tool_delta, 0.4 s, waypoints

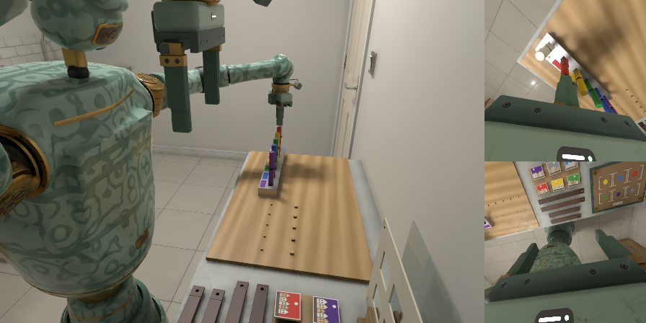R -57 113 398, 0 100 0, -20 0 -98, 110. L 144 398 1181, 1 100 -1, 33 -1 -94, 0. Base. Camera 590, 0 43 90, 100 1 0

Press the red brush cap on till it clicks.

L499501505500500500500 B500500500
